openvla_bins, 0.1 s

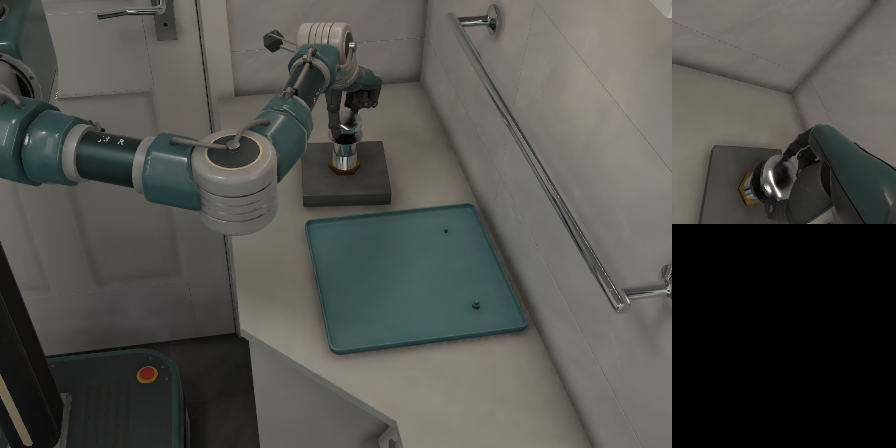R 16 -180 1309, -2 74 67, 46 -59 66, 34, tips 14 13 124, 14 80 125, 6 44 65, -10 41 58, -21 41 52. Base. Camera 879, 1 -74 -67

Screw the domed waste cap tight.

128 129 128 127 155 151 52 128 127 128 128 129 127 128 128 128 127 129 128 128 129 127 128 128 128
